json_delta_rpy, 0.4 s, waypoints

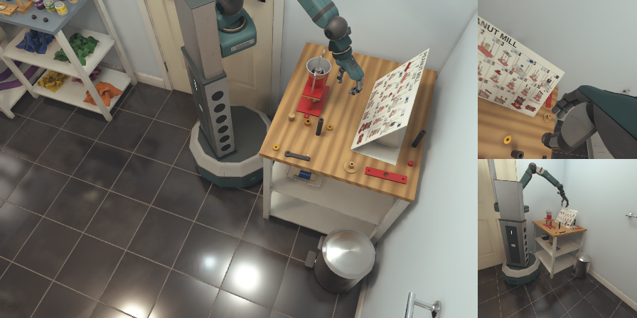R 260 -556 1083, -5 13 -99, 31 -94 -14, 40, tips 15 19 124, 24 75 125, 6 74 125. Base. Camera -454 -1223 2125, 19 48 -86, 89 -45 -6

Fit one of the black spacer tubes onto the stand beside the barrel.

{"arm": {"position": {"x": 1.5, "y": 1.0, "z": -0.5}, "rotation": {"roll": 0.0, "pitch": -0.1, "yaw": 0.0}, "thumb": {"thumb_x": 0.1, "thumb_y": -0.2, "thumb_z": 0.0}, "middle": {"middle_x": -0.1, "middle_y": -0.3, "middle_z": -0.1}}, "base": {"forward": 22.7, "left": -0.6, "turn_left": -3.0}}
